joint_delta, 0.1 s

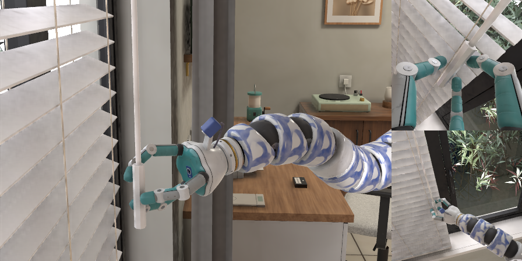R joints -102 15 13 19 2 -15 106, 170 774 1214, 14 97 -18, 99 -14 0, 37, tips 0 -26 146, 23 13 147, -23 13 146. Torso joints 677. Camera -456 1220 1503, 72 -65 -25, -67 -75 0

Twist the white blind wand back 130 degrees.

R440506501491296483665499t500499500i500500500m500500500
